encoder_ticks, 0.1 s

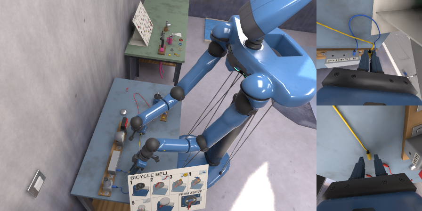R joints -29 44 41 -11 -101 146, 562 -1 36, -16 -31 -94, 88 -47 0, 29. L joints 5 17 95 -12 -81 -18, 640 309 115, 50 25 -83, 11 93 34, 10. Torso joints 686. Base. Camera 651 782 1281, -15 -62 -77, -99 15 7
1722,2544,2513,1920,896,3712,29,2103,2245,3127,1911,1130,1847,10,686,0,0,2048

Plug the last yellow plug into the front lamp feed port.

1721,2558,2452,1920,945,3715,29,2103,2245,3128,1911,1130,1847,0,686,0,0,2048
